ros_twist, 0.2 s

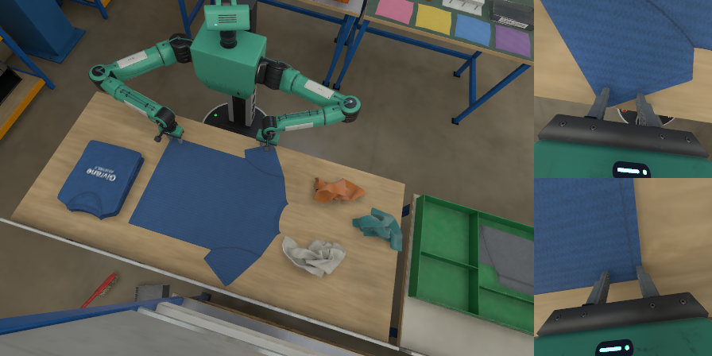R 466 -169 818, 0 0 -100, 0 -100 0, 46. L 353 302 824, 0 0 -100, 0 -100 0, 46. Base. Camera 1056 410 2123, -38 -4 -93, -28 96 8

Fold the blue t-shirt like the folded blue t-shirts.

right_twist: {linear: {x: -0.001, y: 0.000, z: -0.012}, angular: {x: 0.00, y: 0.00, z: 0.00}}
right_gripper: {position: 0.046}
left_twist: {linear: {x: 0.001, y: -0.001, z: -0.013}, angular: {x: 0.00, y: 0.00, z: 0.00}}
left_gripper: {position: 0.046}
cmd_vel: {linear: {x: 0.000, y: 0.000}, angular: {z: 0.00}}
